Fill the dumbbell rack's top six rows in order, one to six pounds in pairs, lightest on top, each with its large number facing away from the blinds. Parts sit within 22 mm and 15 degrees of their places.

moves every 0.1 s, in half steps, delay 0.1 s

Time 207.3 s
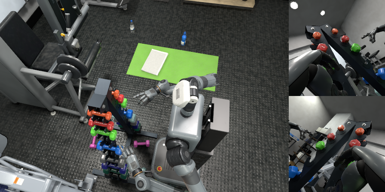C559 R489836427436563455450422462052t517512623i527581625m506581624r478644597e614805456 L468835337461562568529578444052t517487623i527419624m506419624r478356597e572810262

R500542500e500542500 L500542500e500542500
R500544500e500542500 L500542500e500542500
R500542500e500542500 L500542500e500542500
R500538500e500540500 L500540500e499540498
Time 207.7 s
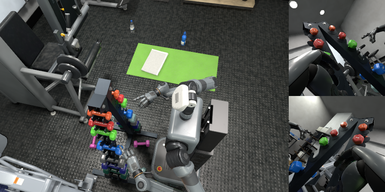C559 R489845427436563455450422462052t517512623i527581625m506581624r478644597e614814456 L468845337461562567529578444052t517487623i527419624m506419624r478356597e572819263

R500540500e500540500 L500542500e500542500
R500542500e500540500 L500540500e500542500
R500542500e500542500 L500540500e499542498
R500542500e500542500 L500542500e499542498
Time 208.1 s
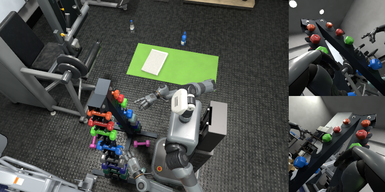C559 R489854427436563455450422462052t517512623i527581625m506581624r478644597e614823456 L468854337461562568529578444052t517487623i527419624m506419624r478356597e572828262

R500540500e500542500 L500542500e500542500
R500542500e500542500 L500542500e500542500
R500544500e500542500 L500542500e500542500
R500542500e500542500 L500540500e500542500
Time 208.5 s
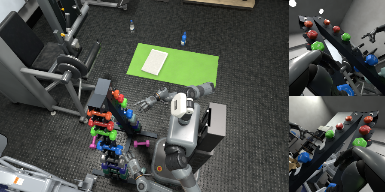C559 R489863427436563455450422462052t517512623i527581625m506581624r478644597e614832456 L468863337461562567529578444052t517487623i527419624m506419624r478356597e572837262

R500540500e500542500 L500540500e500542500
R500540500e500542500 L500542500e500542500
R500540500e500540500 L500542500e500542500
R500542500e500542500 L500542500e500542500
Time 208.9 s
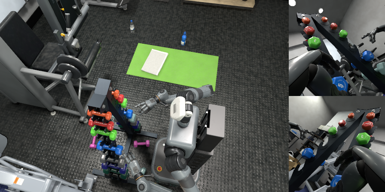C559 R489871427436563455450422462052t517512623i527581625m506581624r478644597e614839456 L468871337461562567529578444052t517487623i527419624m506419624r478356597e572844262

R500544500e500542500 L500542500e500542500
R500542500e500542500 L500542500e500542500
R500540500e500540500 L500540500e500542500
R500540500e500540500 L500540500e499542498
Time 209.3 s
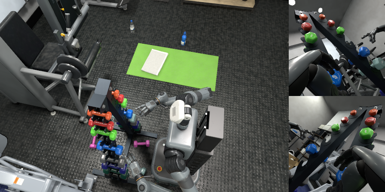C559 R489880427436563455450422462052t517512623i527581625m506581624r478644597e614848456 L468880337461562567529578444052t517487623i527419624m506419624r478356597e572853263

R500540500e500542500 L500540500e499542498
R500538500e501540502 L500538500e499542498
R500530500e502536504 L500530500e500538496
R500522500e501526502 L502522499e499528498
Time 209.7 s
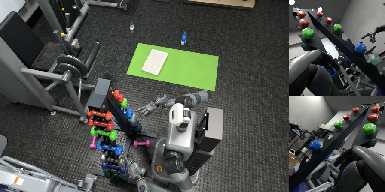C559 R489890427436563455450422462052t517512623i527581625m506581624r478644597e614859456 L468889337461562567529578444052t517487623i527419624m506419624r478356597e572864262

R500514500e500516500 L502514499e500516500
L500508500e498506501
Le498502501
hold
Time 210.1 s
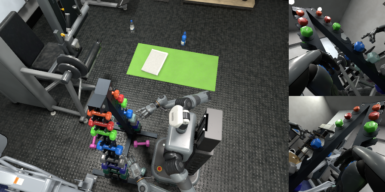C559 R489892427436563455450422462052t517512623i527581625m506581624r478644597e614861456 L468892337461562567529578444052t517487623i527419624m506419624r478356597e572866262

hold
R500502500
R500506500 L500504500
R500512500e500510500 L500510500e500510500
R500518500e500520500 L500518500e500520500
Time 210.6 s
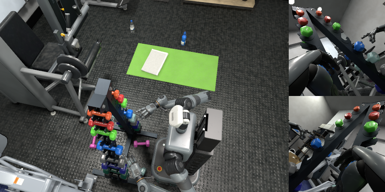C559 R489893427436563455450422462052t517512623i527581625m506581624r478644597e614862456 L468893337461562567529578444052t517487623i527419624m506419624r478356597e572867262

R500526500e500528500 L500526500e499528498
R500532500e500534500 L500534500e499534498
R500540500e500540500 L500542500e500542500
R500548500e500544500 L500548500e499546503
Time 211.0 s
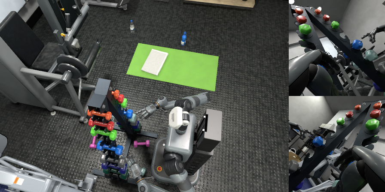C559 R489898427436563455450422462052t517512623i527581625m506581624r478644597e614867456 L468898337461562567529578444052t517487623i527419624m506419624r478356597e572872262

R500554500e499548498 L500552500e499548503
R500554500e498550496 L500554500e499548503
R500546500e499546498 L500546500e498546501
R500544500e500544500 L500544500e498544501
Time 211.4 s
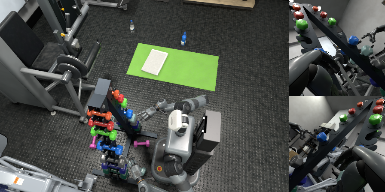C559 R489910427436563455450422462052t517512623i527581625m506581624r478644597e614880456 L468910337461562567529578444052t517487623i527419624m506419624r478356597e572884262

R500544500e500542500 L500544500e500544500
R500540500e501540502 L500540500e499542498
R500544500e500544500 L500544500e500544500
R500544500e500544500 L500542500e500544500
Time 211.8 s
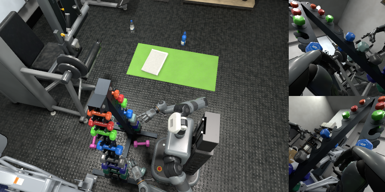C559 R489918427436563455450422462052t517512623i527581625m506581624r478644597e614886456 L468918337461562567529578444052t517487623i527419624m506419624r478356597e572891262

R500544500e500542500 L500542500e500544500
R500540500e500542500 L500542500e499542498
R500542500e500542500 L500544500e500542500
R500542500e500542500 L500542500e500542500
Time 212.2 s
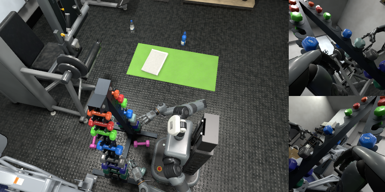C559 R489929427436563455450422462052t517512623i527581625m506581624r478644597e614898456 L468929337461562567529578444052t517487623i527419624m506419624r478356597e572903262

R500544500e500542500 L500544500e500544500
R500542500e500542500 L500542500e499542498
R500542500e500542500 L500542500e500542500
R500542500e500542500 L500540500e500542500
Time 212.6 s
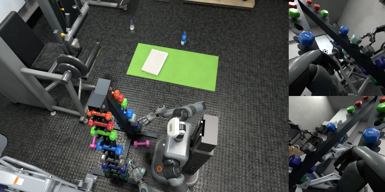C559 R489938427436563455450422462052t517512623i527581625m506581624r478644597e614907456 L468938337461562567529578444052t517487623i527419624m506419624r478356597e572912262

R500544500e500542500 L500542500e500542500
R500540500e500542500 L500540500e500542500
R500540500e500542500 L500542500e500542500
R500540500e500542500 L500540500e500542500
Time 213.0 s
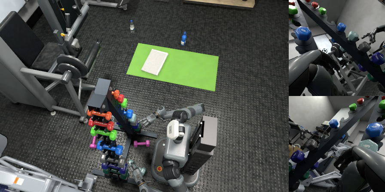C559 R489947427436563455450422462052t517512623i527581625m506581624r478644597e614916456 L468947337461562567529578444052t517487623i527419624m506419624r478356597e572921262

R500544500e500542500 L500544500e500542500
R500544500e500542500 L500542500e500542500
R500540500e500540500 L500540500e499540498
R500542500e500542500 L500542500e500542500
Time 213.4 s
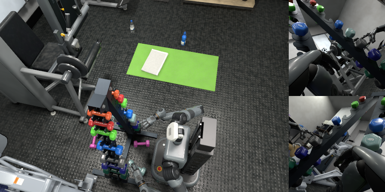C559 R489955427436563455450422462052t517512623i527581625m506581624r478644597e614923456 L468955337461562567529578444052t517487623i527419624m506419624r478356597e572928263

R500542500e500542500 L500542500e500542500
R500540500e500540500 L500540500e500542500
R500540500e500540500 L500540500e500540500
R500538500e500540500 L500538500e500540500
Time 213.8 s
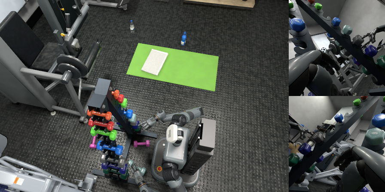C559 R489964427436563455450422462052t517512623i527581625m506581624r478644597e614932456 L468964337461562567529578444052t517487623i527419624m506419624r478356597e572937262

R500532500e501538502 L500532500e499538498
R500524500e502530504 L500524500e500532496
R500516500e501520502 L500516500e499520498
R500508500e500508500 L502508499e500508500
